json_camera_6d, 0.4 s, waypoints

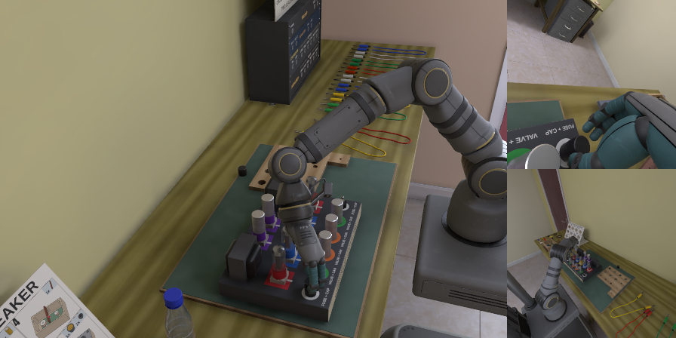R 108 204 924, 6 83 56, 23 53 -82, 27, tips 13 19 105, 18 59 105, 3 59 105. Base. Camera 781, -5 -83 -55
{"arm": {"position": [0.108, 0.204, 0.924], "rotation": [0.971, -0.176, 0.164, 0.234, 0.530, -0.815], "gripper": 0.027, "thumb": [0.013, 0.019, 0.105], "index": [0.018, 0.059, 0.105], "middle": [0.003, 0.059, 0.105]}, "base": [0.000, 0.000, 0.000]}

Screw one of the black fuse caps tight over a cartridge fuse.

{"arm": {"position": [0.110, 0.212, 0.929], "rotation": [0.977, -0.160, 0.139, 0.204, 0.536, -0.819], "gripper": 0.013, "thumb": [0.013, 0.026, 0.105], "index": [0.018, 0.052, 0.105], "middle": [0.003, 0.052, 0.105]}, "base": [0.000, 0.000, 0.000]}
